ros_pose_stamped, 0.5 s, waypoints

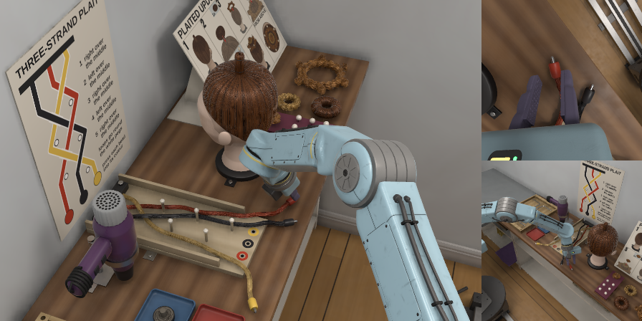R 445 -563 45, -22 -38 -90, -87 49 1, 27. Camera 213 360 1056, 26 -67 -69, -94 -35 -1
pose: {position: {x: 0.4452, y: -0.5635, z: 0.0450}, orientation: {x: 0.494, y: -0.839, z: 0.112, w: 0.197}}
gripper: {position: 0.0270}

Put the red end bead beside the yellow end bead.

pose: {position: {x: 0.4411, y: -0.5663, z: 0.0168}, orientation: {x: 0.513, y: -0.828, z: 0.115, w: 0.194}}
